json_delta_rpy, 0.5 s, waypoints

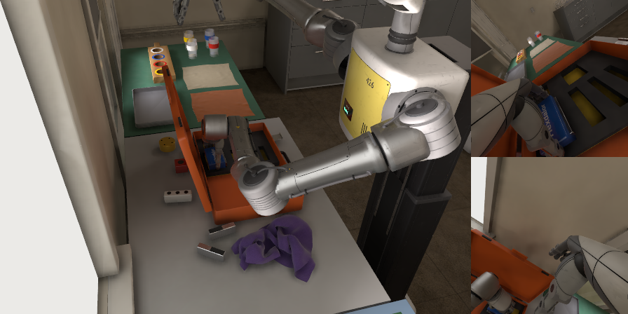R 510 -296 542, 0 0 -100, 100 0 0, 104, tips 9 -10 133, 25 112 135, 7 113 135, -11 113 131. L 481 -286 47, -4 -2 -100, -5 100 -2, 94, tips 10 4 134, 25 -107 136, 7 -107 136, -11 -107 132. Base. Camera 626 846 938, -15 -77 -62, -98 18 0

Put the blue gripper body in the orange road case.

{"right": {"position": {"x": 0.0, "y": -0.4, "z": 0.1}, "rotation": {"roll": 0.0, "pitch": -0.1, "yaw": 0.0}}, "left": {"position": {"x": -0.6, "y": 0.1, "z": 2.3}, "rotation": {"roll": 0.3, "pitch": 0.3, "yaw": -0.4}, "grip": 0.76, "thumb": {"thumb_x": 2.0, "thumb_y": -48.0, "thumb_z": -3.0}, "index": {"index_x": -1.0, "index_y": 27.2, "index_z": 2.2}, "middle": {"middle_x": -0.4, "middle_y": 13.9, "middle_z": 0.0}, "ring": {"ring_x": 0.2, "ring_y": 8.2, "ring_z": 0.9}}}
